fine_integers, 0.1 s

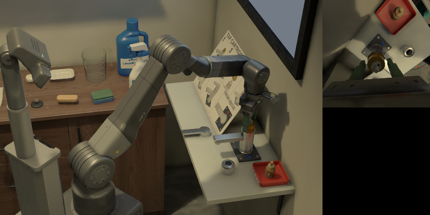R 646 -255 1000, 0 0 -100, -99 -13 0, 59. Base. Camera -775 -910 2183, 64 49 -59, 61 -79 1
64596,-25528,100035,-23580,20743,25,5893,0,0,0

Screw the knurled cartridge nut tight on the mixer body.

64678,-25468,100036,-26388,17031,48,1893,4,-5,0
